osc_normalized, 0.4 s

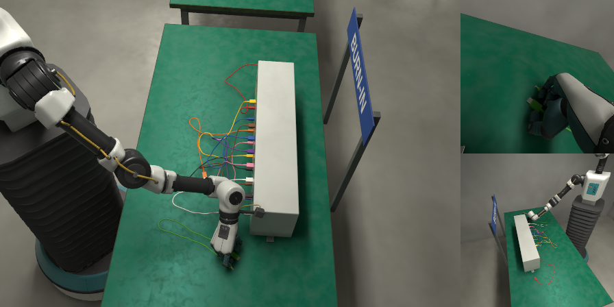R 264 -676 1, 11 -27 -96, -91 -40 1, 16, tips 17 25 107, 18 68 106, 6 44 74, -10 40 66, -22 39 59. Base. Camera -122 -1050 1344, 39 42 -82, 76 -64 3

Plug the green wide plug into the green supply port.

[-0.002, 0.004, -0.019, 0.000, 0.000, 0.000, 0.65, 0.000, 0.000, 0.000, -0.003, 0.003, 0.006, 0.000, 0.000, 0.000, 0.000, 0.000, 0.000, 0.000, 0.000, 0.000, 0.000, 0.000, 0.000]
